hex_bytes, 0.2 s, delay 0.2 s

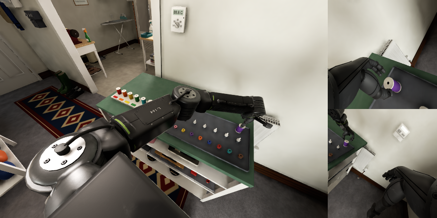R 533 275 -87, 0 100 0, 61 0 79, 81, tips 13 -10 103, 18 89 104, 3 90 105, -11 90 102, -24 88 86. L 436 481 355, 0 100 0, -80 0 -61, 42, tips 12 -12 105, 20 -66 105, 5 -67 105, -8 -34 55, -18 -33 50. Base. Head 38 46. Camera 558, 0 72 70, 100 0 0

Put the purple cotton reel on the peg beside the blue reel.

8008008008008008000008008008008008008008008008008008008008008008008037FC8A68008008007B0800800800800800800800800800800800800800800800800800800800800
